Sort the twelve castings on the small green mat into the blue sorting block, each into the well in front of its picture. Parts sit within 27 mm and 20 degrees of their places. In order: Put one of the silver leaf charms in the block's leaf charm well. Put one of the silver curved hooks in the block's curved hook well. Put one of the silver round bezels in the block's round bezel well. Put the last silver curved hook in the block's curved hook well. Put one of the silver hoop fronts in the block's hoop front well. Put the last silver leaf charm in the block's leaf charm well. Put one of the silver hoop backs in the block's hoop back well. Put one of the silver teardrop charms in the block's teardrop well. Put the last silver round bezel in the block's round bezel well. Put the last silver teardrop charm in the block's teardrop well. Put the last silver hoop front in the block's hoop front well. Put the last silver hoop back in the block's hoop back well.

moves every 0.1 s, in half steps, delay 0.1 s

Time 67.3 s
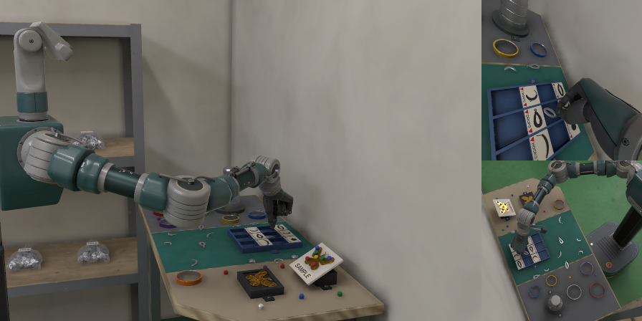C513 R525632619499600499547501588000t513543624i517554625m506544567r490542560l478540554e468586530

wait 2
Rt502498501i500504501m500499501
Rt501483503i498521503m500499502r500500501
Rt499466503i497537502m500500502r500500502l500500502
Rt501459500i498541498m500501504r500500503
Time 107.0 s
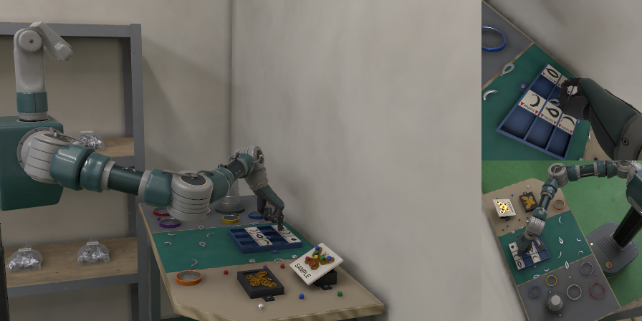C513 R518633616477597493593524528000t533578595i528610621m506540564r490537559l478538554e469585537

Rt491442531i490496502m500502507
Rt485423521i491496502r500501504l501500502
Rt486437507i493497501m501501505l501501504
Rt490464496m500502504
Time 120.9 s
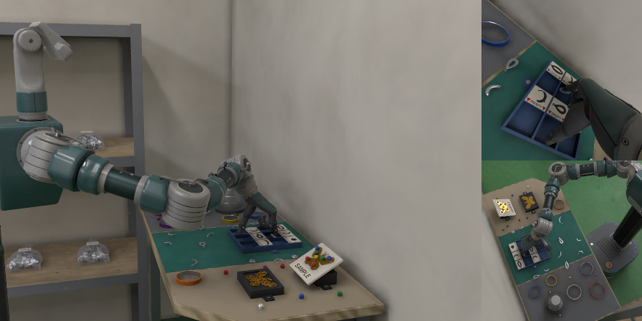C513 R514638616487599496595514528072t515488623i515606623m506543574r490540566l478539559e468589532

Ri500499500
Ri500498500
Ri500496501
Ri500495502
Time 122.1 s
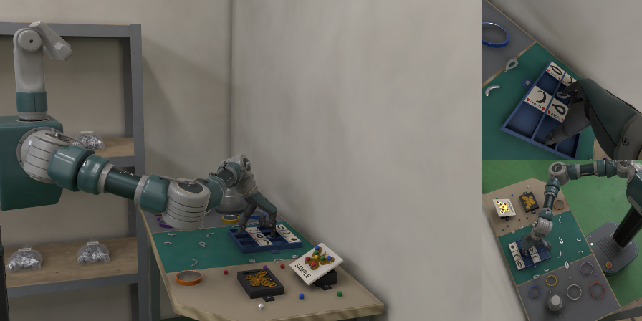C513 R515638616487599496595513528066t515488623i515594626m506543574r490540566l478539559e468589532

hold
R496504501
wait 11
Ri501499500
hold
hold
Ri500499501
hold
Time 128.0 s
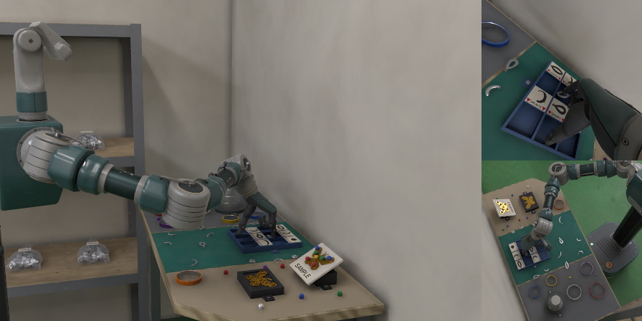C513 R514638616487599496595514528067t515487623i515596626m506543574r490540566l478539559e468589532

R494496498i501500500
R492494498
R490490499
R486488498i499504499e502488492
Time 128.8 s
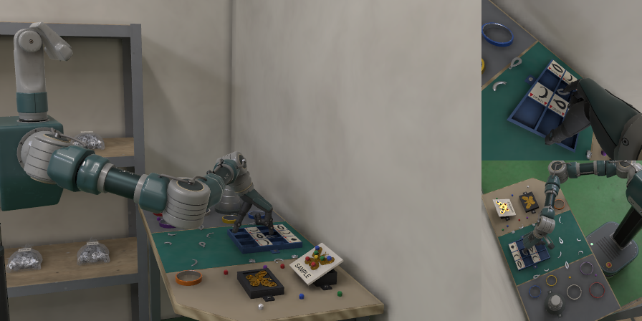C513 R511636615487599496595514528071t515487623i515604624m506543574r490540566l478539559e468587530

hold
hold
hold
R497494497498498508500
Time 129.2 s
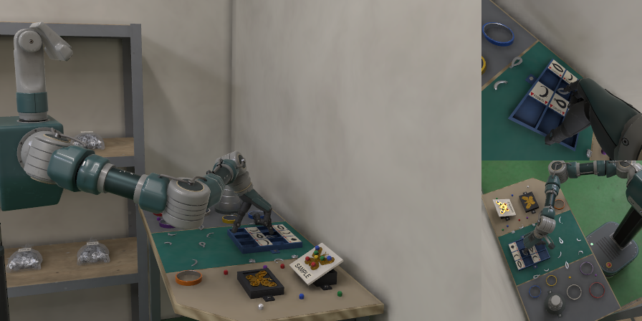C513 R510636615486599496595514528072t515488623i515606624m506543574r490540566l478539559e468587530

R494490492496498515500
R494484490494500523500
R497484489490500528500
R500486492490500530500
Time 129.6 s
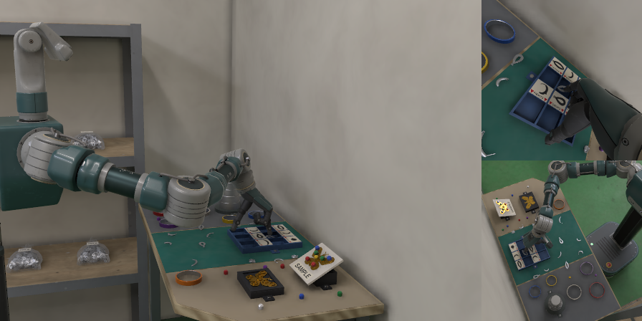C513 R510634613477597493593524528072t515488623i515606624m506543574r490540566l478539559e469586531

R502492494491500527500
R499494496495500517500
hold
hold
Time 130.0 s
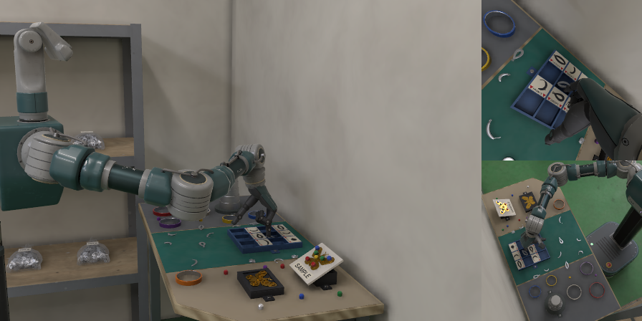C513 R510632612461591488587541526072t515488623i515606624m506543574r490540566l478539559e470584537

hold
R498504501498500501500
R498510501
R498512499
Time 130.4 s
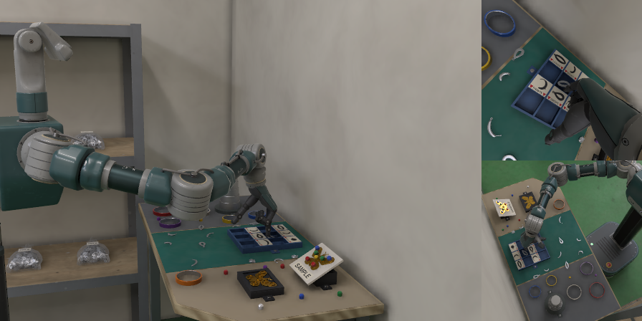C513 R509632611459590487586543526072t515488623i515606624m506543574r490540566l478539559e470584537

R498510499
R498506501
R497504505
R496502507
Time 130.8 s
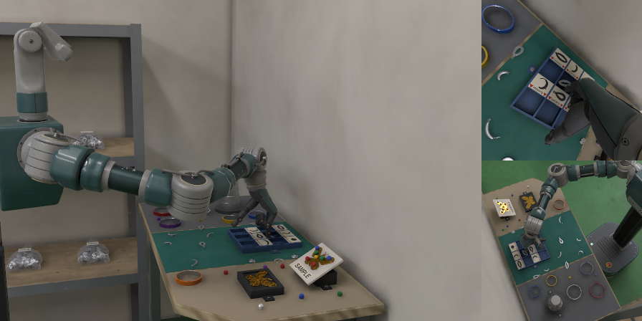C513 R509634611459590487586543526072t515488623i515606624m506543574r490540566l478539559e470585537

R495502511499500502500
R495502511
R497502512
R499502510
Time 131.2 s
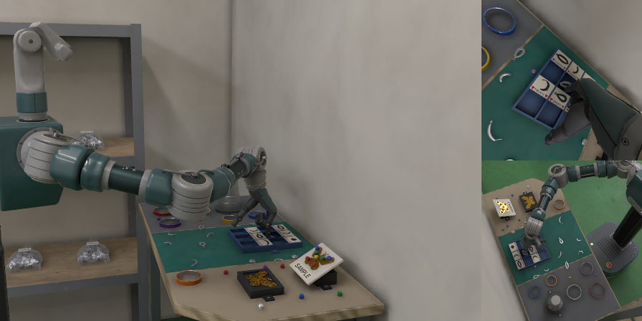C513 R509634613458590487586543526072t515488623i514605624m506543574r490540566l478539559e470585539

R502502509i502501500
R502502507
R505502505
R505502503i501503499
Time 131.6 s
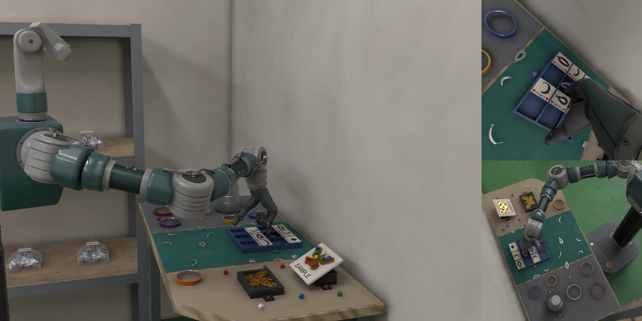C513 R510634614458590487586543526071t515488623i515604624m506543574r490540566l478539559e470585541

R505502503i501503499
hold
Ri501503499
hold
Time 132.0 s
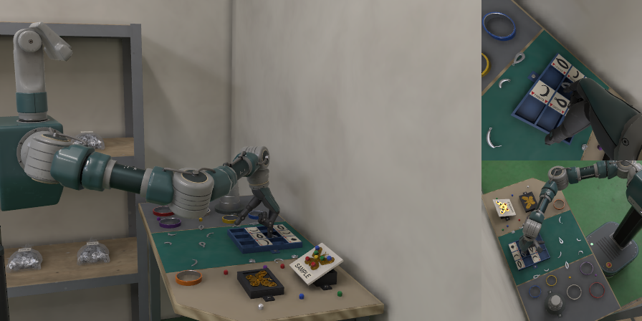C513 R512634615458590487586544526071t515488623i516604624m506543574r490540566l478539559e470585542

Ri500504498
Ri500504498
hold
R496502499i500505498
hold
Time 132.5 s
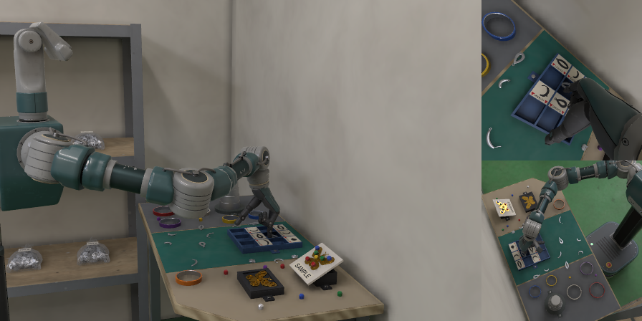C513 R512634615458590487586543526071t515488623i516604624m506543574r490540566l478539559e470585542

Ri500506498
hold
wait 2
R500502500
R504502501i499503499
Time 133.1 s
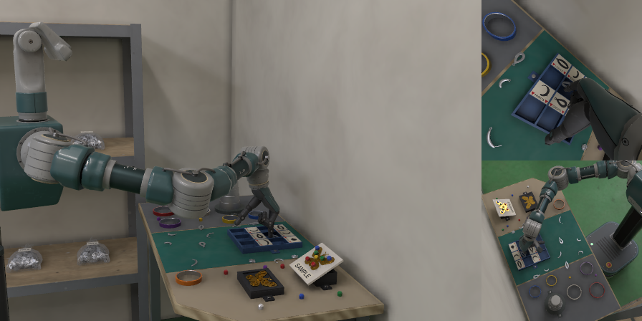C513 R511634615459590487586543526072t515488623i516607623m506543574r490540566l478539559e470585542

R504502501
R504502501
R502502501i500502499
R502502501
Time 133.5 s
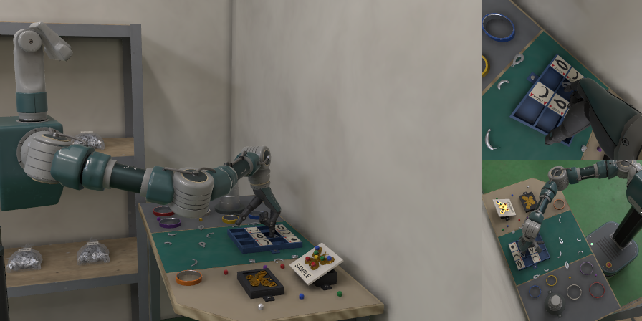C513 R513634615459590487586543526072t515488623i515607623m506543574r490540566l478539559e470584543

R502502501
hold
hold
hold
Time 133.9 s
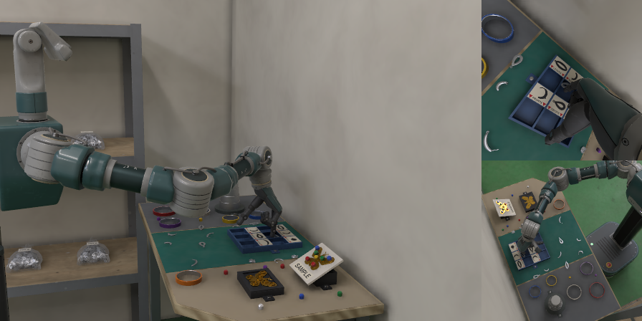C513 R513634616458590487586543526071t515488623i515604624m506543574r490540566l478539559e470584543

Ri500505498
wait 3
Ri500504498
Ri500502499
Ri500501500
Ri500499500
Ri500498501
Ri500496501
Ri500495502
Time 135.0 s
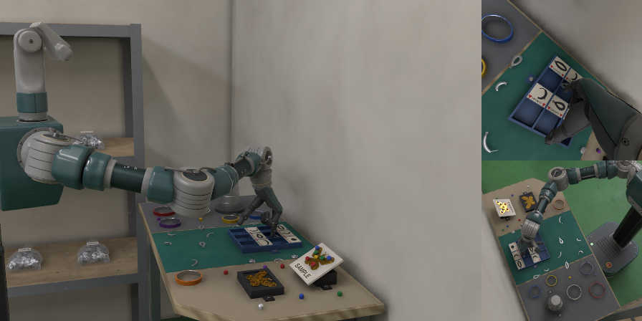C513 R514634616459590487586543526071t515488623i515603624m506543574r490540566l478539559e470584543

Ri500494502
Ri500494501
Ri500495501
hold
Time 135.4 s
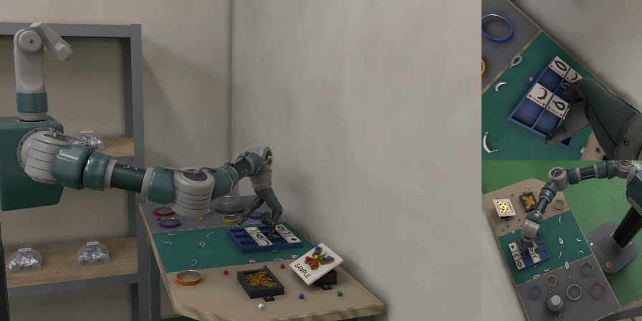C513 R514634616458590487586544526068t515488623i515597626m506543574r490540566l478539559e470584543

hold
R496500501
hold
hold
hold
hold
hold
hold
hold
hold
Ri501500500
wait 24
Ri499500500
Ri499500500
hold
Ri501500500
Ri501500500
hold
hold
hold
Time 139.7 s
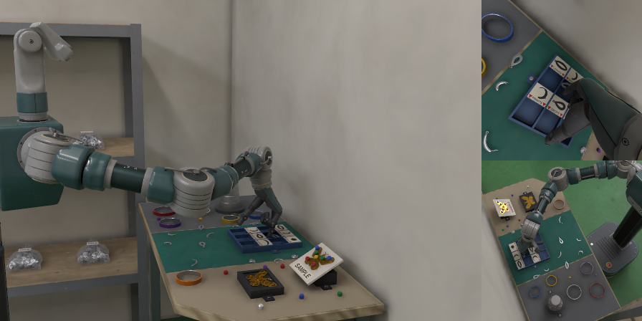C513 R513635616458590487586544526066t515487623i516594626m506543574r490540566l478539559e470584543

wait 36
Ri500499500
hold
hold
hold
hold
hold
hold
hold
hold
hold
hold
hold
Ri500499500
hold
hold
Ri500499501
hold
hold
hold
Ri500501499
Ri500502499
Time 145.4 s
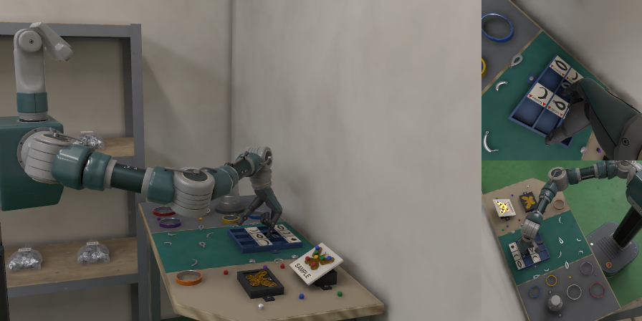C513 R513635616458590487586544526066t515487623i516593627m506543574r490540566l478539559e470584543

Ri500503499
hold
Ri500503500
hold
hold
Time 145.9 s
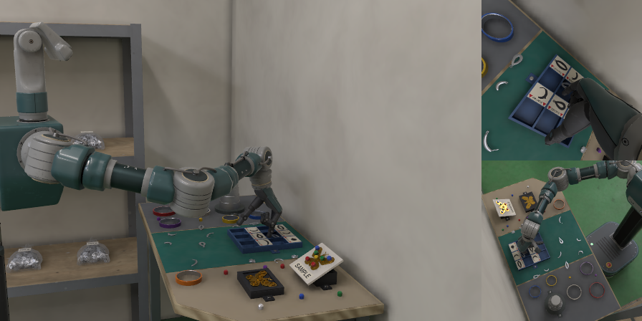C513 R513635616458590487586544526066t515487623i516594626m506543574r490540566l478539559e470584543

hold
Ri500503499
Ri500504499
hold
Ri500504499
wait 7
R494498500
R490496499
R490496497i500501500
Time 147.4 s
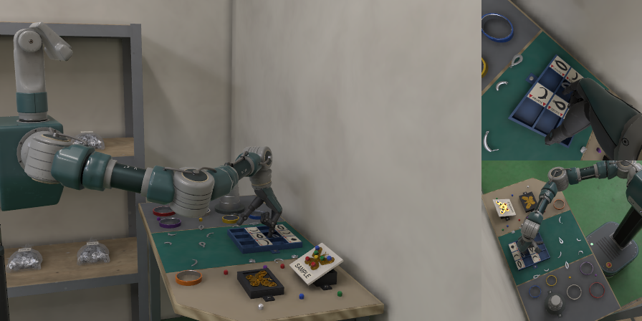C513 R513634616458590487586544526068t515487623i515597626m506543574r490540566l478539559e470584543

Ri500502500
Ri500506499
R499500502i500506498
R501500502
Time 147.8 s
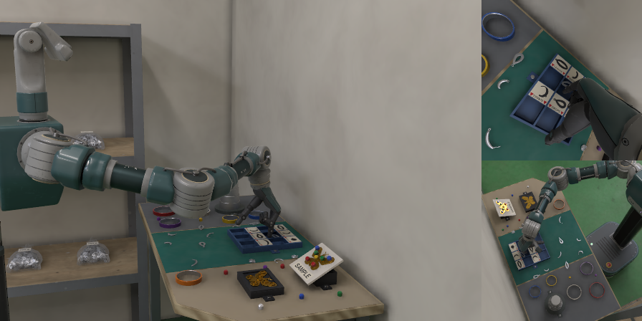C513 R512634615458590487586544526070t515487623i515602625m506543574r490540566l478539559e470584543

R503500503i500503499
R501498502i500503499
R499496502i500503499
R498494501
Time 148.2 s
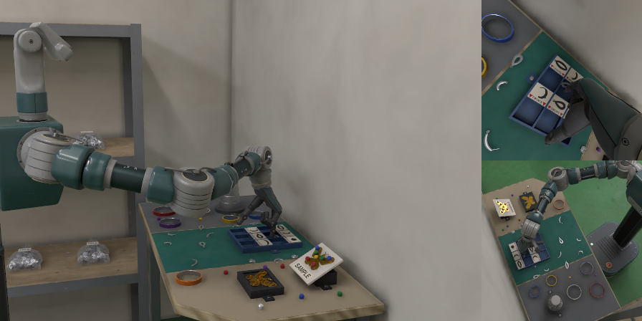C513 R513634615458590487586544526071t515488623i515604624m506543574r490540566l478539559e470584543

R498492501
R499490502
R499488502
R501488502i500500501
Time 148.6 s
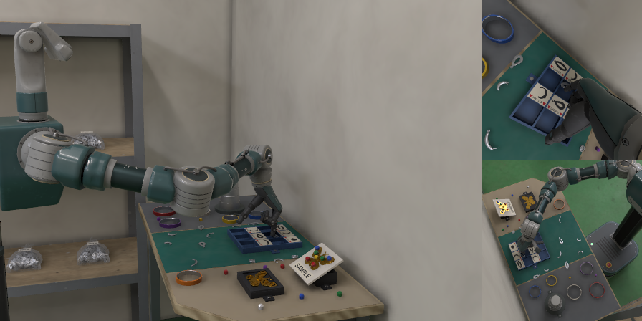C513 R513633616458590487586544526072t515488623i515606623m506543574r490540566l478539559e470584544

R501490502
hold
hold
hold
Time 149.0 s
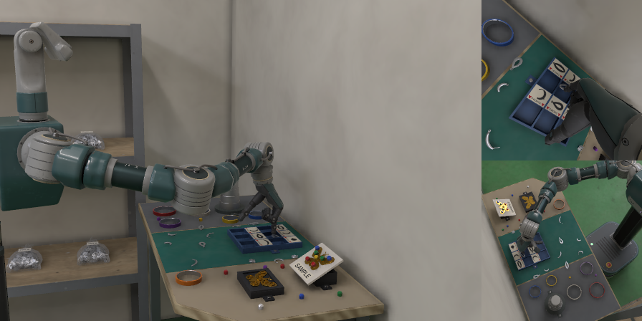C513 R514631616458590487586544526071t515488623i515605624m506543574r490540566l478539559e470583544

Ri500501500
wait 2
R492502498
R486506496
R486508496
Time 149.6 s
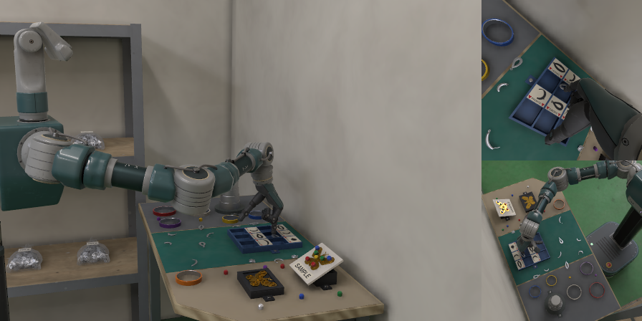C513 R514632616458590487586544526072t515488623i515606624m506543574r490540566l478539559e470583544

R488508499
R494508500
R496508501
R500504500
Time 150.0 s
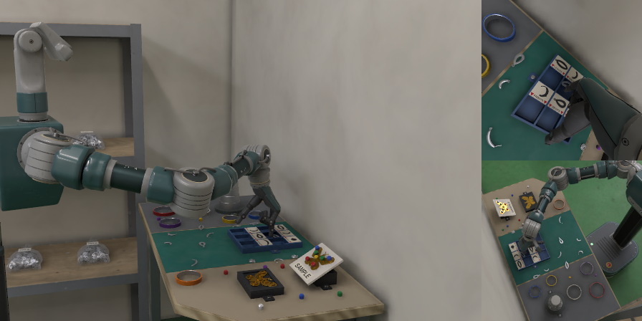C513 R512634615458590487586544526072t515488623i515606624m506543574r490540566l478539559e470584543

R500502500
R501500502
R503500503
hold
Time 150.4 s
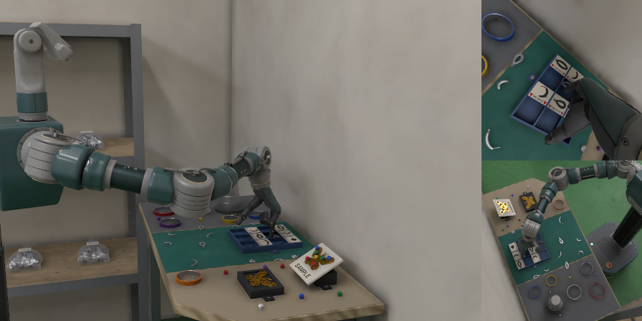C513 R513634615458590487586544526071t515488623i515605624m506543574r490540566l478539559e470585543

hold
hold
Ri500502499
hold
hold
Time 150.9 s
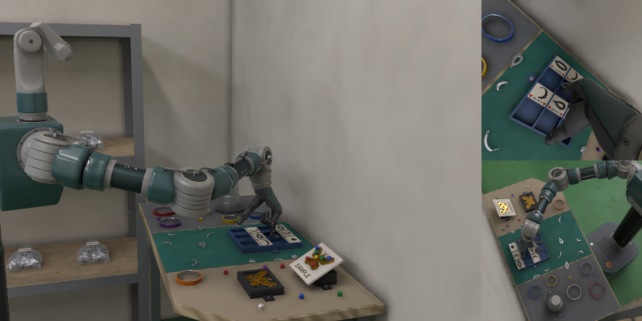C513 R513634616458590487586544526071t515488623i515605624m506543574r490540566l478539559e470585544

Ri500502499
hold
Ri500502499
hold
Ri500501500
Ri500499500
Ri500497501
Ri500496501
Ri500495502
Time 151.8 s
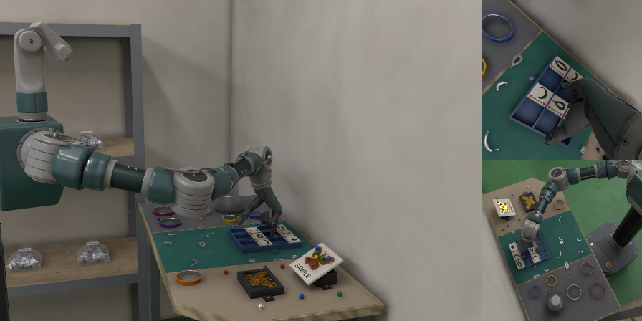C513 R513634616458590487586544526071t515488623i515604624m506543574r490540566l478539559e470585543

Ri500494502
Ri500495501
Ri500496501
Ri500501500
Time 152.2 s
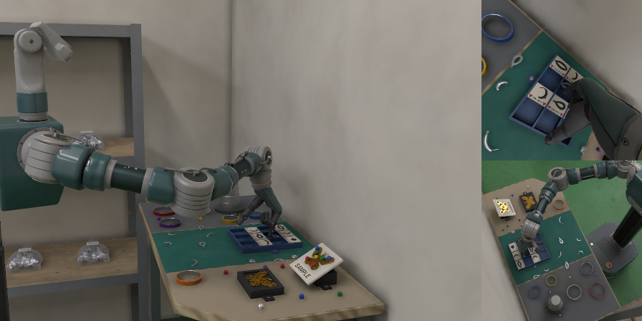C513 R513634615458590487586544526067t515488623i515597626m506543574r490540566l478539559e470585543

Ri500507499
Ri500508498
Ri500508497
Ri500506498
Ri500505498
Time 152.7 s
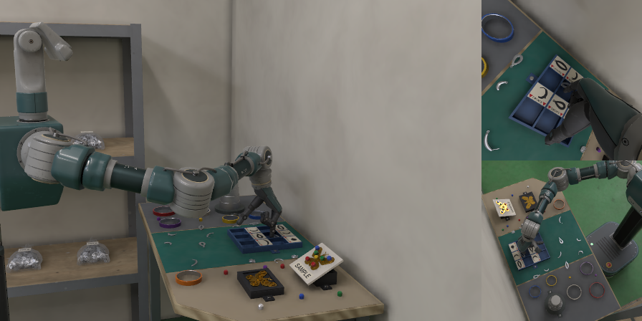C513 R513634616458590487586544526071t515488623i515604624m506543574r490540566l478539559e470585543

hold
hold
Ri501502499
Ri501501499
Ri501499500
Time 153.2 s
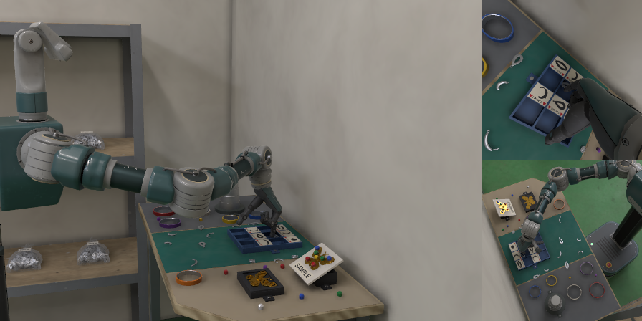C513 R513634616458590487586544526072t515488623i515605623m506543574r490540566l478539559e470585543

Ri500498501
Ri500496502
Ri500494502
Ri500493502
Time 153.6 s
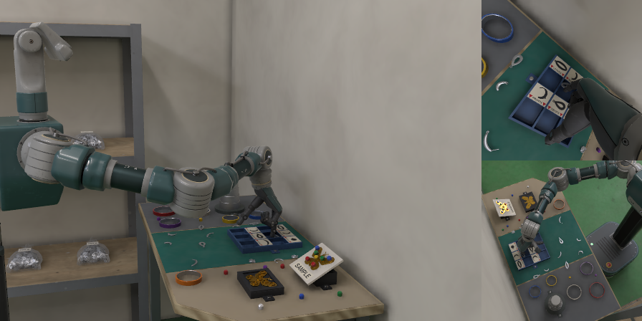C513 R513634616458590487586544526071t515488623i515604624m506543574r490540566l478539559e470585544

R498498501i500494501
R498494501i500496501
R498492501i500504499
R498492499i500508498e502490501
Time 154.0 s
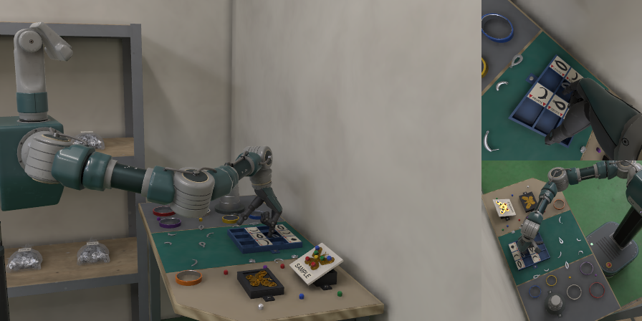C513 R513634616458590487586544526067t515488623i516596626m506543574r490540566l478539559e470584544

R498490499i500508498
R500488500i500505499
R499490502
R501490502
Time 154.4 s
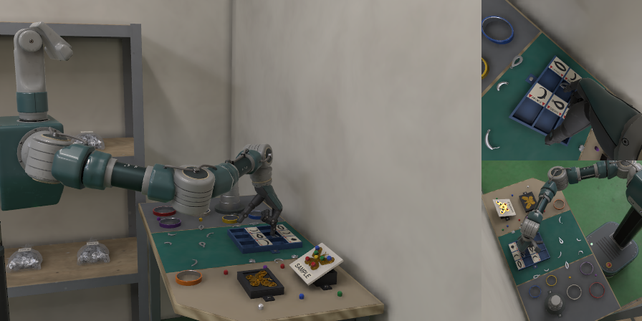C513 R514632616458590487586544526072t515487623i515605624m506543574r490540566l478539559e470583543

hold
hold
hold
R503492503503500488500
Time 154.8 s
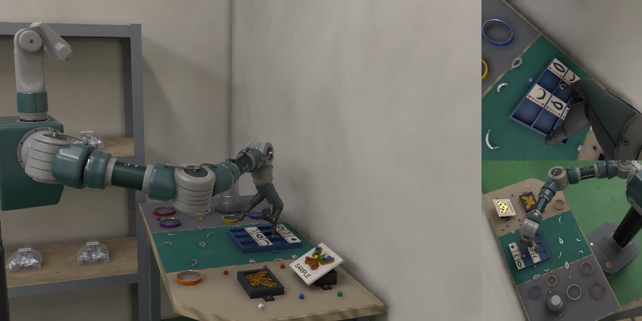C513 R514631616458590487586544526072t515488623i515606624m506543574r490540566l478539559e470582544

R509486505506500477500
R515486504509500467500
R519492505510500463500
R521498508512500462500
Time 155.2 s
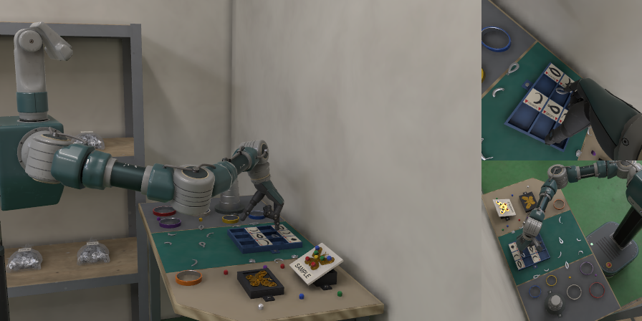C513 R517630617470595490591531527072t515488623i515606624m506543574r490540566l478539559e470582540

R521500508512500462500
R521502508512500462500
R519502507512500464500
R511502505508500477500
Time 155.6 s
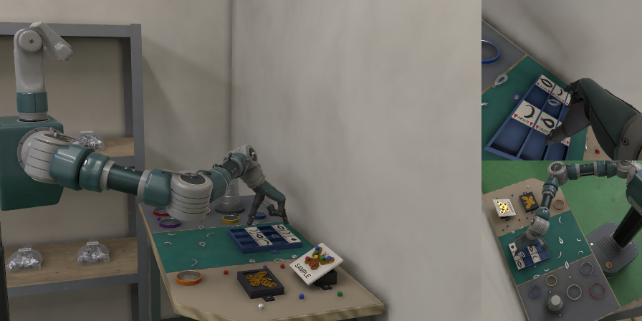C513 R523630618497600498596504529072t515488623i515606624m506543574r490540566l478539559e469585534

R503500503
hold
hold
hold
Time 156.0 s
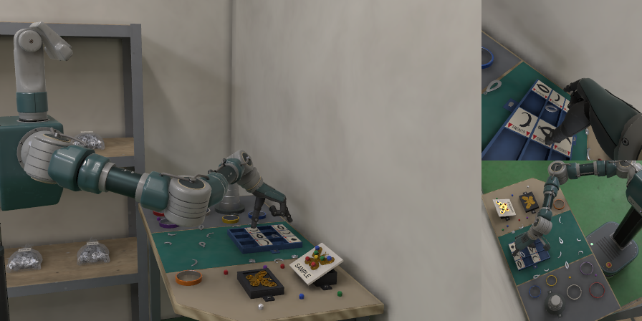C513 R525630619507600502595493529072t515488623i515606624m506543574r490540566l478539559e469586533

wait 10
Rt500511502i500495502
R498498501499500498500t500516502i500489502
Rt500515501i500489501
R499498502501500496500t500511500i500488500
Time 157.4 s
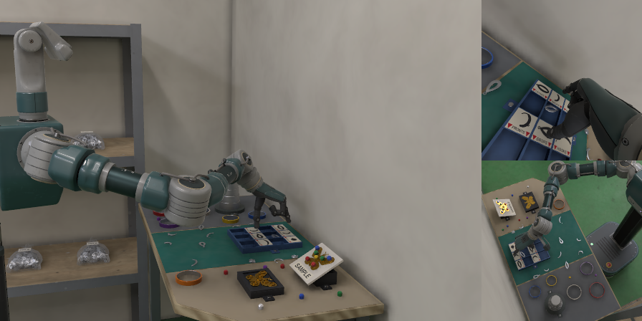C513 R525630619507600501595493529055t515500625i516597626m506543574r490540566l478539559e469586533

R499496502503500495500t500510500i500490500
R502496501502500494500t500512500i500489500
R501496502502500492500t500505500i500489500
R503498503503500490500t500503500i500496500e501496498
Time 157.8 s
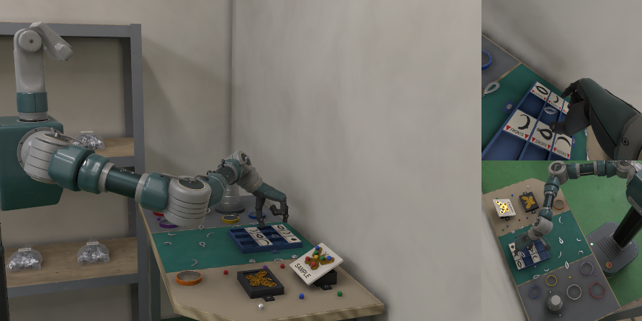C513 R526630619510599502595489529035t515514625i516583626m506543574r490540566l478539559e468587532

R503498503503500490500t500502500i500496500
R505496503503500488500
R507500504504500486500i500496499
R507502504504500486500t501513498i501485498m500500498r500500498l501500498
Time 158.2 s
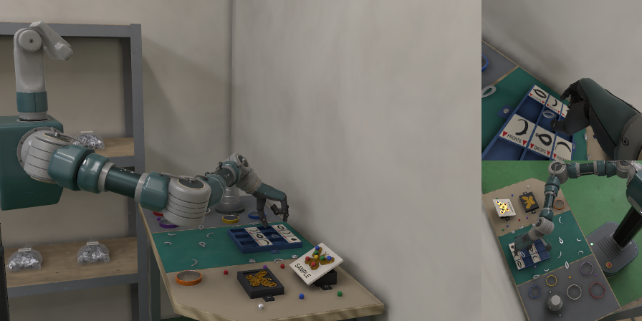C513 R527629620518598505594482529030t515516625i516578626m506543574r490540566l478539559e468586531

R507504504504500486500t500503500i500497500m500501500r500500499l501500500
R505506503504500486500t499498500i499504501m500500501r500500501
R505506503504500486500i499508501m500500501r500500501l500500501
R505506503503500488500t500497500
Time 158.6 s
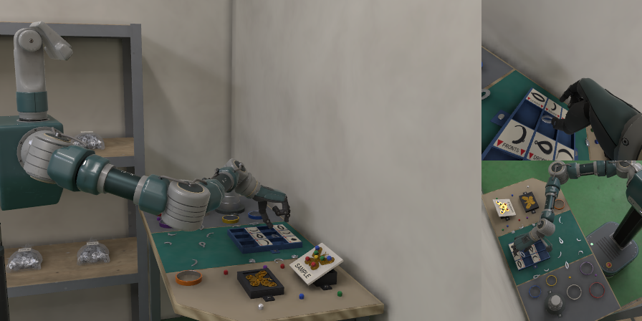C513 R530631621527596507592472528025t515519624i515575626m506544574r490540566l479539559e468589531

R503506503505500491500t500499500
R501504502502500492500
R499500502
hold
